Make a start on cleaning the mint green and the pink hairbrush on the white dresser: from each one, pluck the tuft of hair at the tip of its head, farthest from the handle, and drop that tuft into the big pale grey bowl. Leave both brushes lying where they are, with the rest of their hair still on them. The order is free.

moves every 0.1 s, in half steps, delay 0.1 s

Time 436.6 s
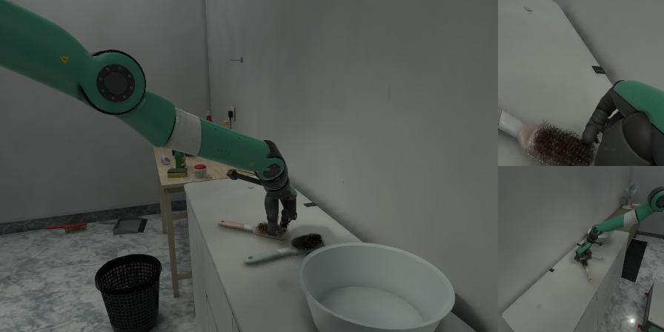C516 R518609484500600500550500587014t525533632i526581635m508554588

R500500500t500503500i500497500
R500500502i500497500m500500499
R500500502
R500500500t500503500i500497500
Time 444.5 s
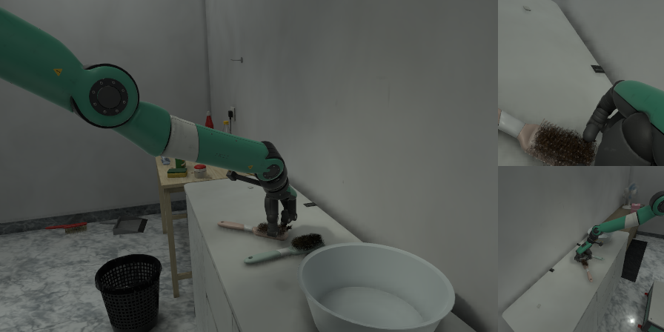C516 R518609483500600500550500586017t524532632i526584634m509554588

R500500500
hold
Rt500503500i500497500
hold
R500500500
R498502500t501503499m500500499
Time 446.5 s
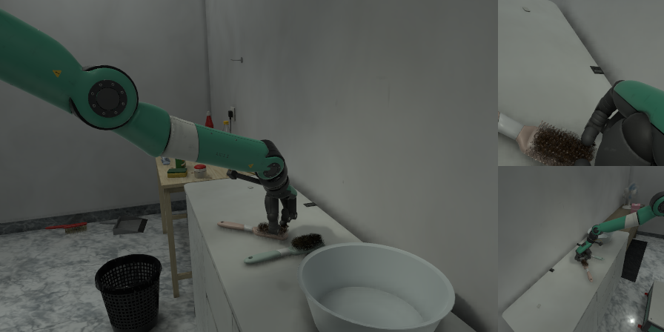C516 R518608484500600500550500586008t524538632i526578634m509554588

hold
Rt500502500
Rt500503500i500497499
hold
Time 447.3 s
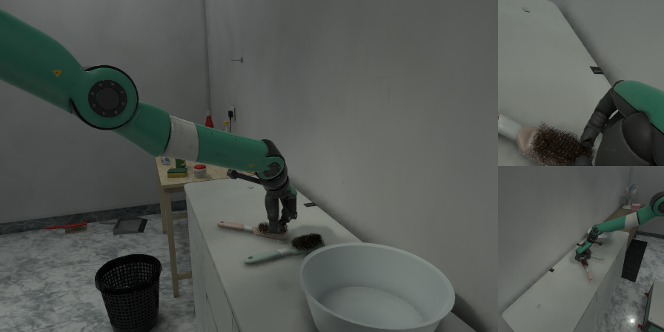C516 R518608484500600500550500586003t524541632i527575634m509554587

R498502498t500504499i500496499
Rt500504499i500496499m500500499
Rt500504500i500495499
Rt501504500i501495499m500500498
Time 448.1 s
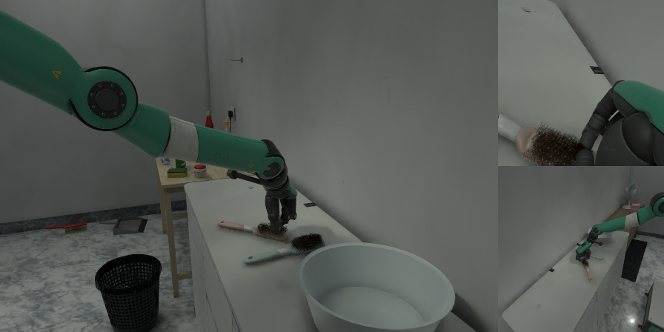C516 R518608483500600500550500586000t525549631i528568633m509554582

R498496500t499497502m500500504
R500494500m500500507
R500490500m500499508
R500486500i500499499m500500506
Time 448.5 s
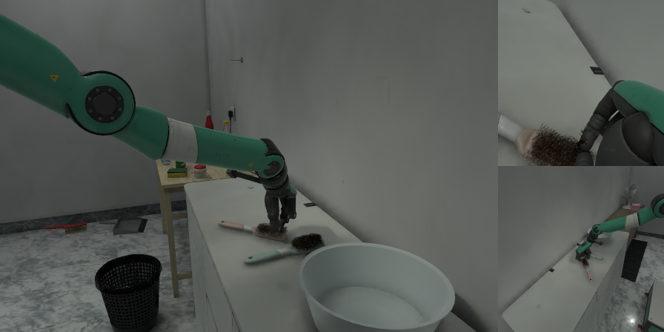C516 R518607484500600500550500586000t524546633i527571636m509554586

R500490500m500500504
R500494500
hold
Rm500500501
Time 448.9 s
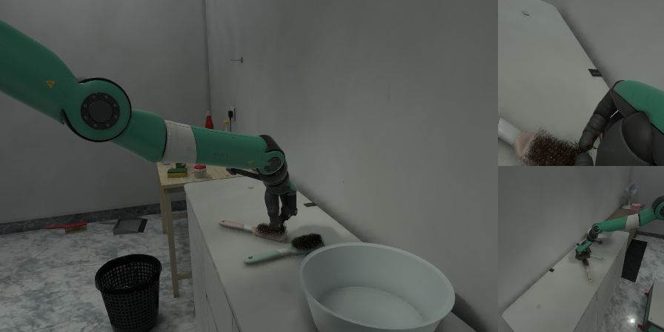C516 R518605483500600500550500586000t524545633i527571635m509554591

hold
Rt501499500i500502500m500500502
hold
hold
hold
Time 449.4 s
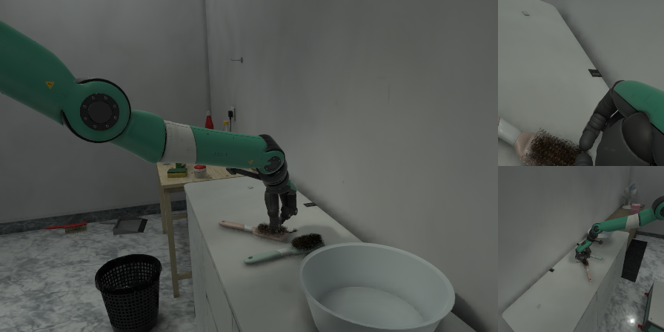C516 R518605483500600500550500586000t525544633i527573635m509554593

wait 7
Rt499504500i500497500
Rt499505500i500495500
Rt500504500
Rt500504500i500495500
Ri500495500
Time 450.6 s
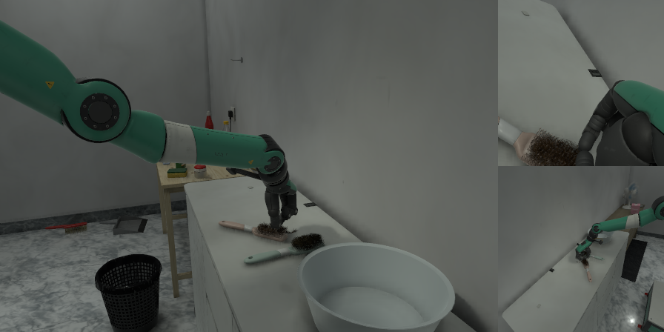C516 R518605484500600500550500586000t524549633i527569635m509554593

Rt500503500i501495499
Rt500501499i500498499
Rt501502499i501498499m500500497
Rm500500496
Ri500498499
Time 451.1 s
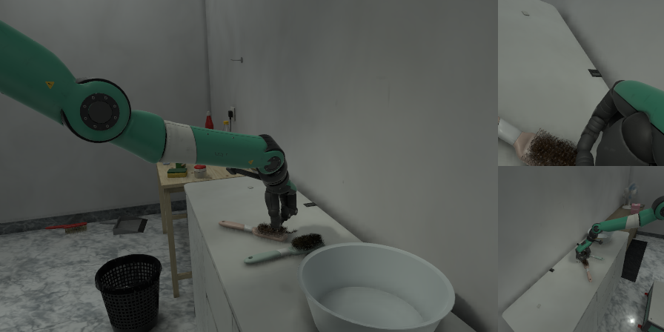C516 R518605484500600500550500586000t524549633i528566636m509554591

R500500498500498500500t500494502i499506500m500499500
R500500496t500486501i498514500m500500503
R500498496500498500500t500480500i498518500
R498498496t500485498i498518499m500501503
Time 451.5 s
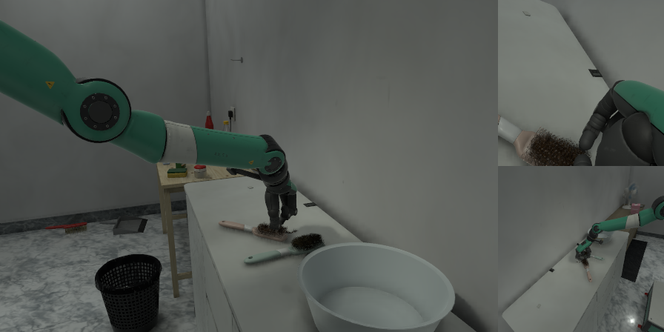C516 R518605483500600500549500587009t524537634i526579636m509554592

Rt500489499
hold
R498500498
R498502498
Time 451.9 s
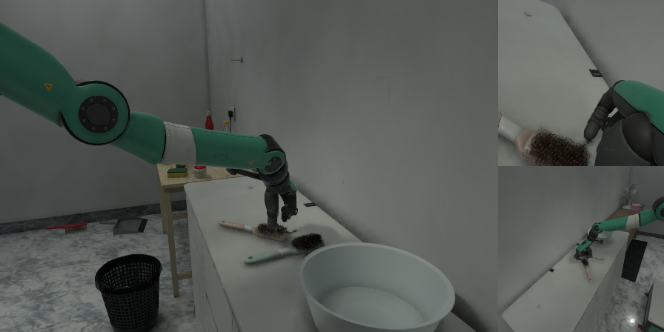C516 R518605483500600500549500587025t524526633i525590635m509555593

hold
R500502500
R500502500
R500504500
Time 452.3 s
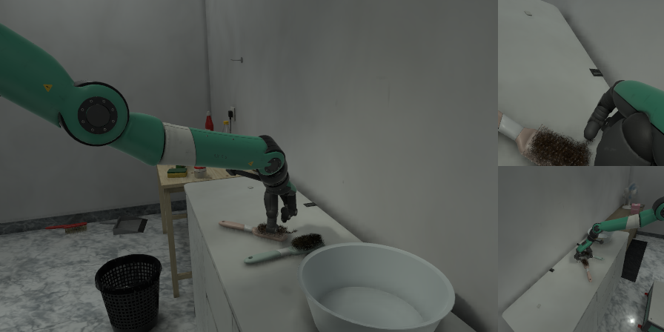C516 R518605482500600500549500587026t524526633i525590635m509555593

R500506500
R500508500
R500508500502500498500
R500508500504500498500
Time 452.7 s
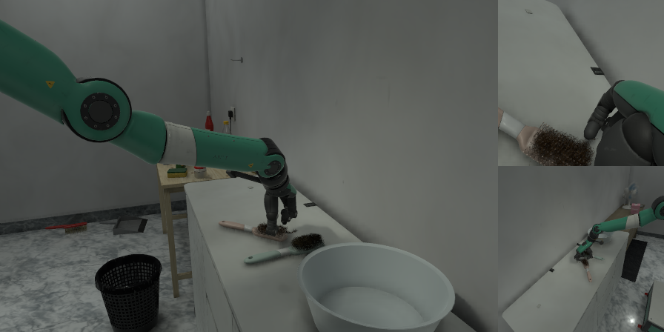C516 R518607482500600500549500587026t524526633i525590635m509555593

R500510498504500498500
R500510500
R498510500502500498500
R500506500i500496500
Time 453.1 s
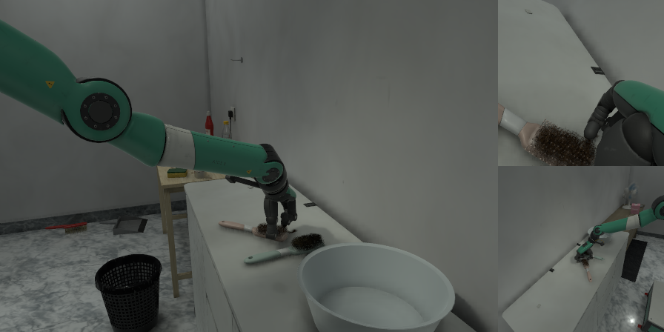C516 R518609482501600503549497587026t524526633i525590635m509555593

R500502498504500496500i500495500
R498500498506500497500
R496502496506500497500t500501500
R498502496506500497500t500504499i500497499m500500498
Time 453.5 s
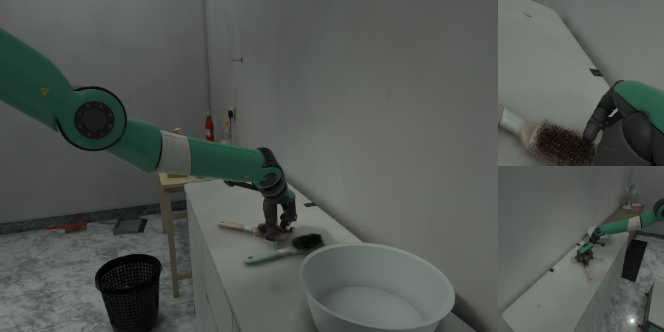C516 R518609482504600506549493587024t524526633i525586635m509555593

R498502498506500497500t500505499m500500497
R498504498506500497500m500500497
R496504498509500495500i500497500m500500497
R494502495511500493500
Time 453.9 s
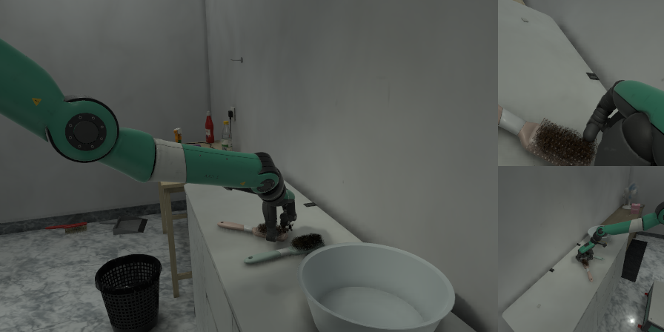C516 R518609482507599512549486586020t524529632i525585635m509555590

R494502495511500495500t500502500
R496502496511500495500t501503500i501496499
R496502496513500493500
R496502496513500493500
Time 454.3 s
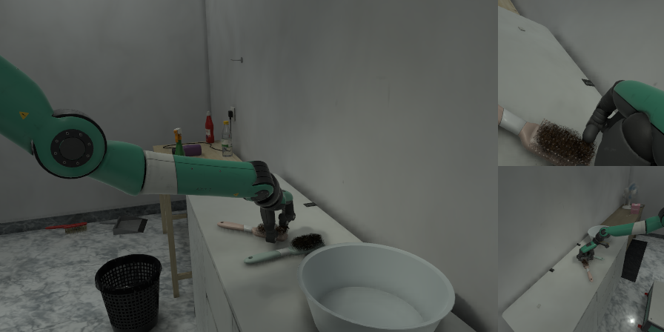C516 R517609481511597519548478585017t524531632i526583635m509555589

R496502496511500495500t500502500i500497500
R496502496511500493500t500502500
R496502496511500493500t500503500i500497499m500500499
R496502496511500495500t500504500i500496499
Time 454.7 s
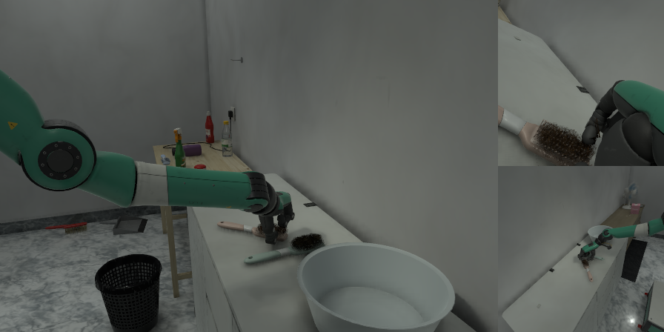C516 R517609481516594528546467582013t524534632i526581635m509555588

R497502494509500495500t500502500
R497502494509500495500t500503500i500497500
R496504496511500495500t500503499i500496499m500500499
R496504496511500495500t501504499i501496499
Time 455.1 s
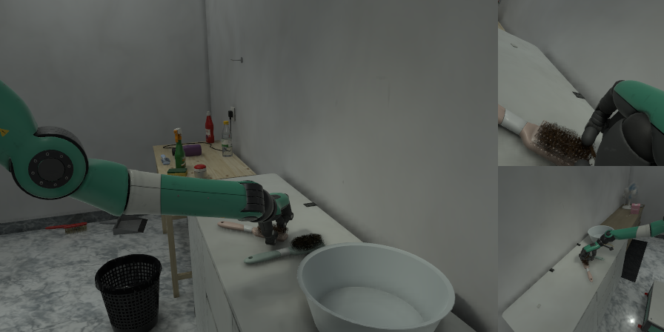C516 R517608480520592534545461580009t524537632i526578634m509555588

R496504496509498495500t501504499i501495499m500500499
R496504496507500495500t501504500i501495499m500500499
R498502498504500498500t500504500i500495499m500500498
R498502500502500500500t500504499i501495499
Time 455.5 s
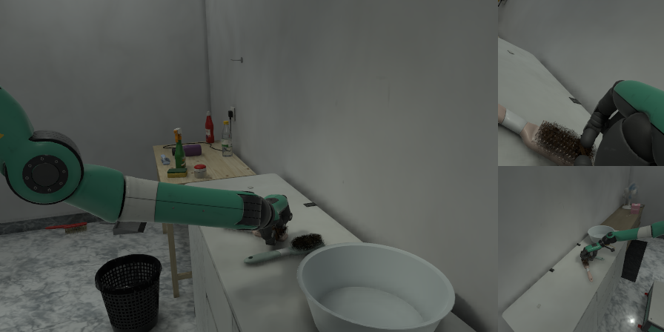C516 R516609480523589540544454578002t525541631i527573633m509555586

Rt500505499i501495499
Rt500505499i501495499m500500499
R500500500t500505499i500495499m500500499
Rt500505499i500495499m500500499
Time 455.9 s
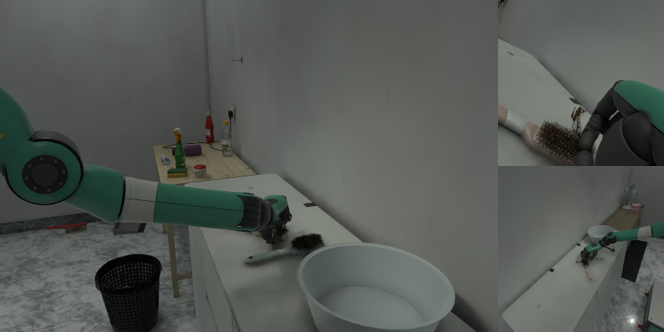C516 R516609480523589540544454577000t525547630i528567632m509555585

R500500498502500498500t501506499i501495499m500500499
Rt501506499i501495499m500500498
R500502498502500498500t499499503i499501504m500500509
Rt499501503i499499503
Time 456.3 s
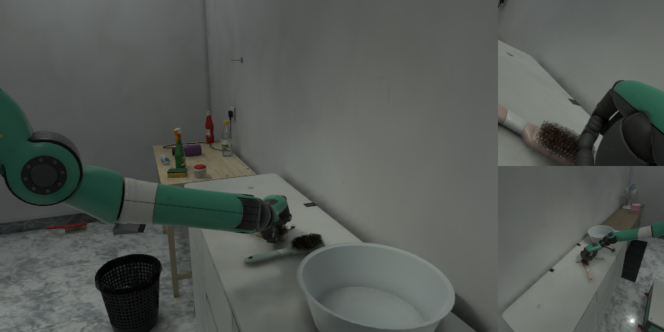C516 R516608480523588541543453577000t525549631i529565633m509555583

Rt500502502i500498502
Rt500504500i500497500
R498504500498500502500t500496500i499507501
R496498500491500505500t500491499i498514500
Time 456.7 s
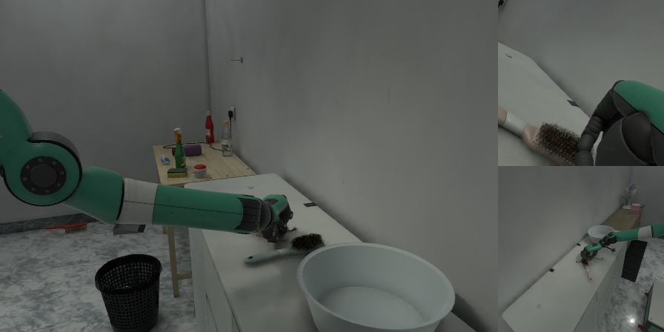C516 R516608479523588542543452576000t524549634i528565635m509555593

R498490500487500507500t500486500i497519500
R504482504481500510500t500483500i498519499
R505482509476500513500t500484501i498515500
R507482513474500515500t500490500i499508500
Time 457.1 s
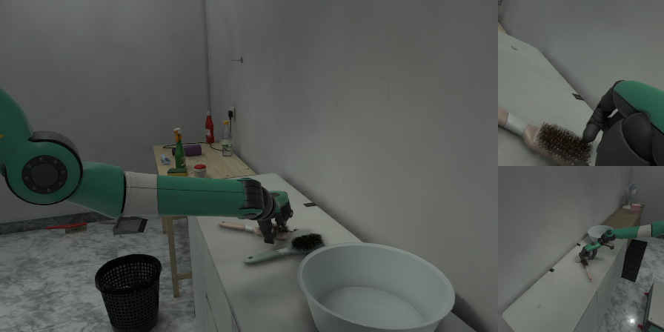C516 R516606479517593531546464581018t524532633i525587635m509555593

R507486511472500515500t500495500
R509490513474500515500
R509496513476500513500
R507500511479500510500
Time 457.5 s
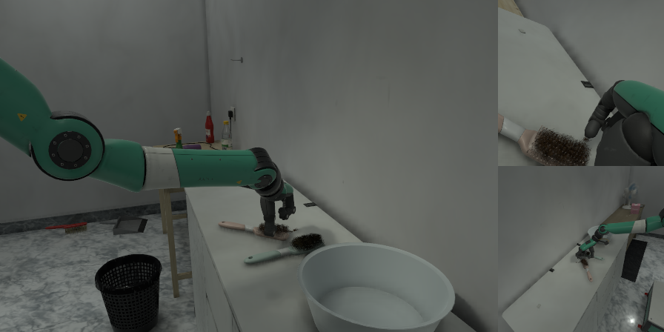C516 R517604481506599513549486586028t524525634i524593635m509555593

R505500509483500508500
R503502506487500507500
R502502502491500505500
R500504500
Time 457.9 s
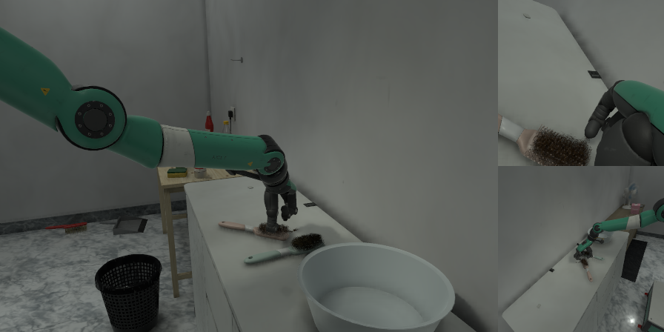C516 R518605482500600501549499587028t524525634i524593635m509555593

hold
R500502500
R500502500
hold
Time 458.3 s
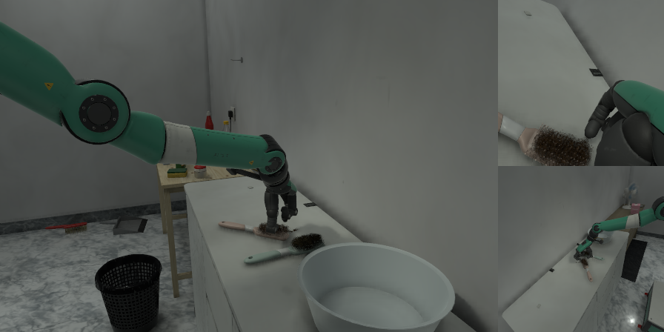C516 R518605482500600500549500587028t524525634i524593635m509555593

hold
R487498509495498491500t500501499i500499500
R472496515490496481500t500504500i500495501
R462496520485496472500
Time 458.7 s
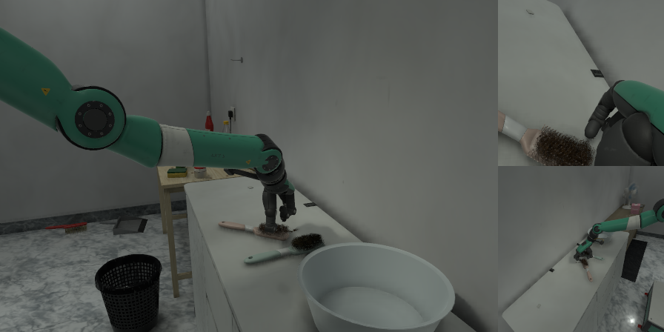C516 R516605483504600497548500588027t524525633i525592635m509555593

R457496523482496466500t500501500i500499500
R451500527480496462500t500503499i500498499m500500499
R449506526480496462500t500498500m499500500
R451516527485496470500t500500499i500496499m500500499
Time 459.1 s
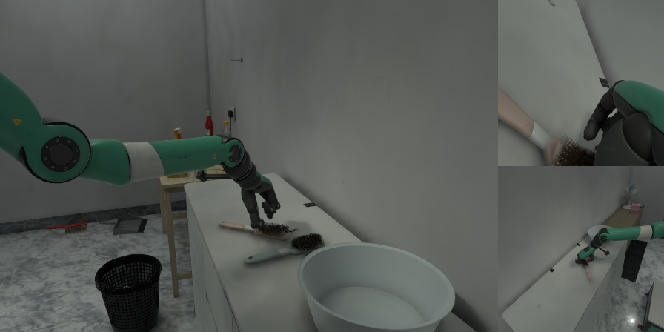C516 R508604488530594485546500589022t524529633i525588635m509555592

R455524527490496481500t500500501i500499500m500500501
R468532519495498489500t500502500i500499500m500499500
R481532510t500501500i500501500m500500501
R492526503
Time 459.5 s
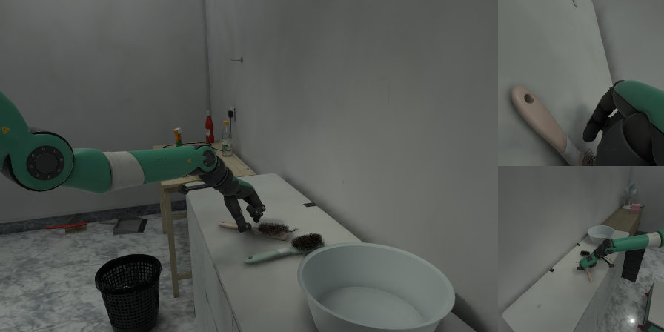C516 R500610492542588479544500590020t524529633i525586635m509554593

R496516502t500502500i500498500
Rt500504500i500496500
R500502500t500504500
Rt500504500i500496500
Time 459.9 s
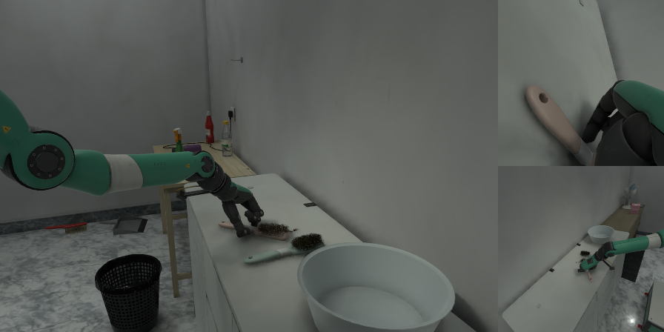C516 R499613493542588480544500590017t524532633i526584635m509555593

Ri500496500
Rt500502500i500496500
Rt500502500i500496500
Rt500503500i500496501
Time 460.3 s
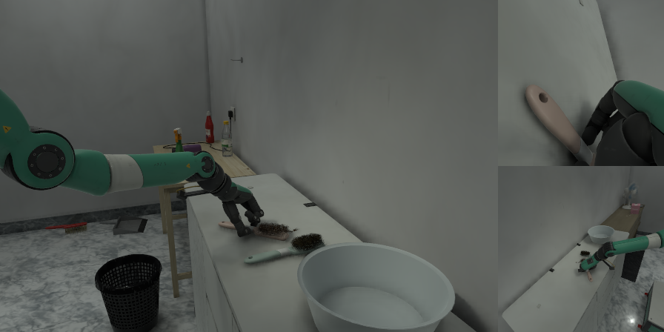C516 R499613493542589480544500590011t524535633i526579635m509555593

Rt500503500i500496500
Rt500503500i501495500
Rt500499500i500499500
Rt500501499i500498499m500500498
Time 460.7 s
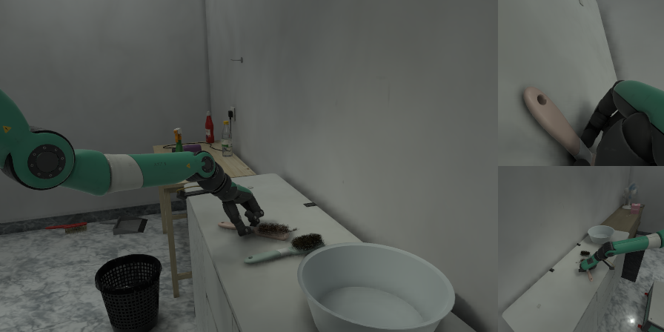C516 R499613493542589480544500590007t524538634i527575636m509555593

Rt501504498i501496498m500499496
Rt501505498i501496498
Rt501506498i501494498m500500496
Rm500500496
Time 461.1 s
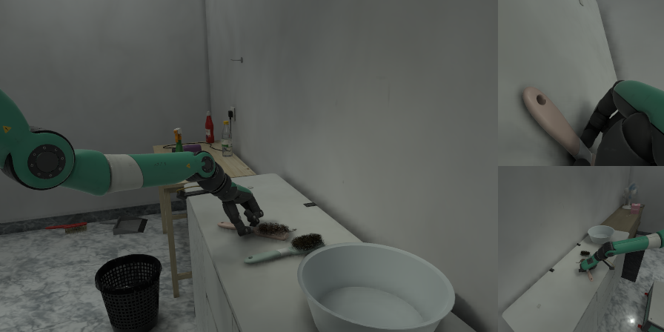C516 R499613493542589480544500590005t524538633i527574635m509554589

Rt501506498m500500496
Ri501494498m500500496
Rt500507498m500500496
Rm500500496
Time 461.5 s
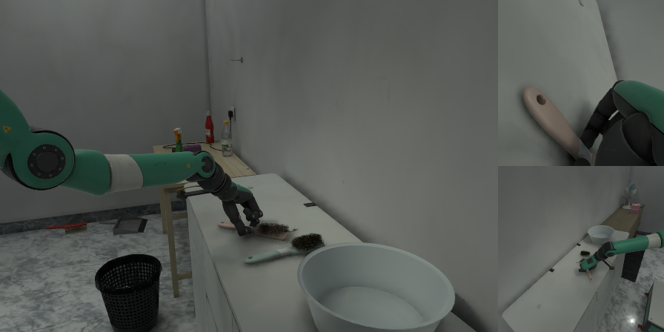C516 R499613493542589480544500590005t524538633i527574635m509554584

R495498506498504500500m500500496
R489498511498510500500
R482498520500518500500i501494497m500501498
R475500529500526500500
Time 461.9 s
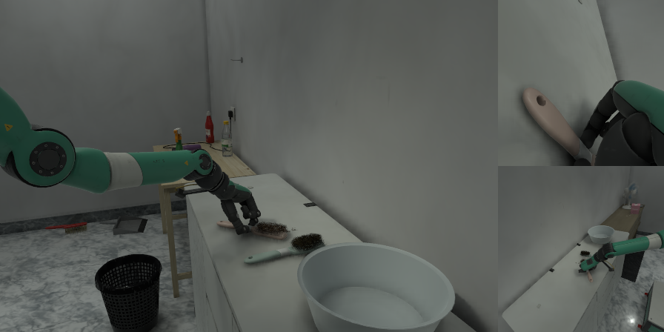C516 R497613494541588477549500587005t524539633i527574636m509554579

R468500535500532500500
R464498538500534500500
R466498536500532500500
R470500533500530500500
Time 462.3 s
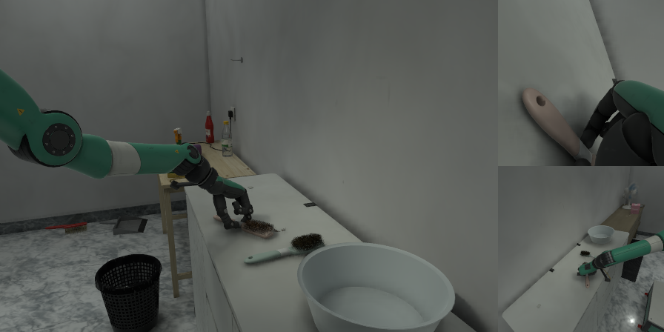C516 R490613502534589468568500573005t524539633i527574636m509555579

R477500524500522500500
R484500514500514500500t501505498i501495498
R493500505t500502499i500498499
Rt500499500i500501500
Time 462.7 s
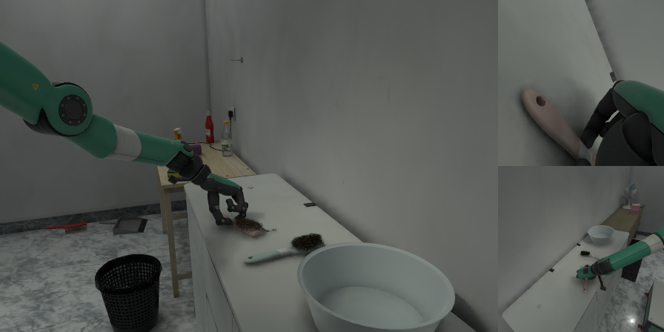C516 R486613506529588464578500562005t524538633i527574636m509555579

Rt500499500i500501500
Rt500498500i500502500
Rt500498500i500502500
Rt500494500i499507500m500500502
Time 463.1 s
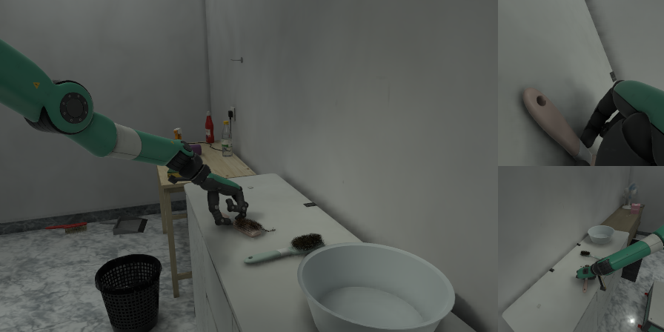C516 R486613506529589464578500562009t523536633i527576636m509555579

Rt501493501i499509499m500499507
Rt501497500m500500507
R500500500m500500508
Rm500500507
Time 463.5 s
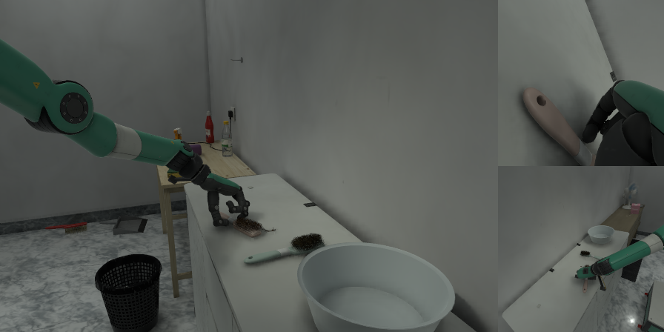C516 R486613506529589464578500563019t524530634i526585635m509555586

Rm500500506
hold
hold
R502486498t500494500i499506500
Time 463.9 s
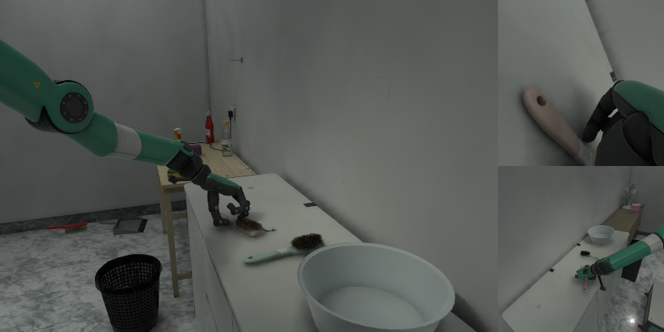C516 R486613506529589464578500563018t524531633i525585635m509555592

R507470495t500493500i499507500
R516460482506500505500
R523460470511500509500
R528470465524500519500
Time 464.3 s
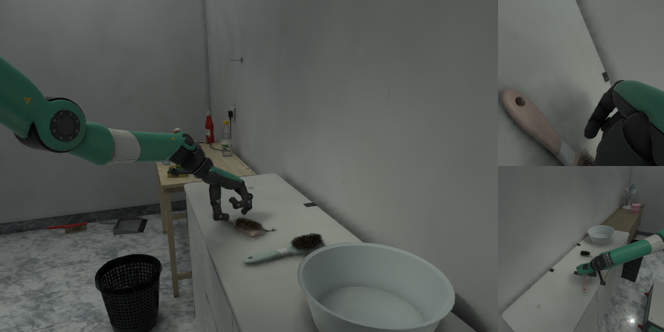C516 R488606503527590466578500563028t524524633i525592635m509555593

R530480467533500528500
R530488465539500530500
R532492465537500528500
R532498461526502521500
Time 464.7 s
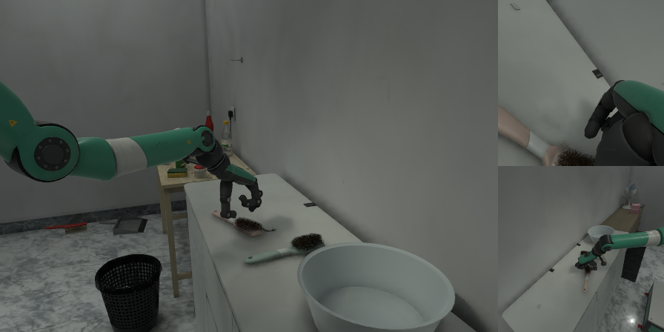C516 R493603497508599490578500563029t524524633i524592635m509555593

R532502463515502512500
R526510469508500505500
R521510478502500502500
R510506487
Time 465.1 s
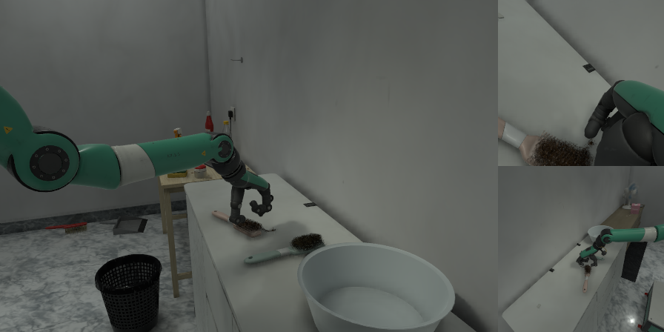C516 R499604490500600500578500563029t524524633i524592635m509555593

hold
hold
hold
R502506502495496506500
R504512502491494511500
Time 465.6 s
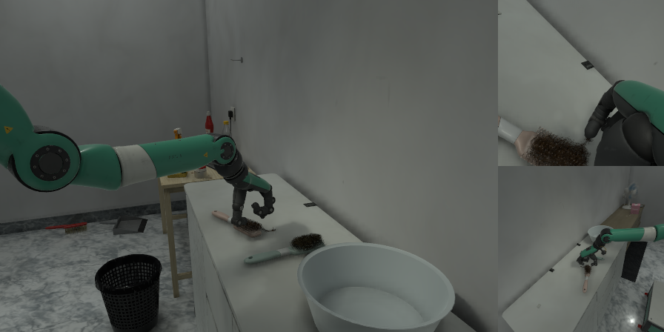C516 R500604489500600500578500562029t524524633i524592635m509555593

R506514503491496511500
R504516500493498507500
R502516500
R500514500500500502500
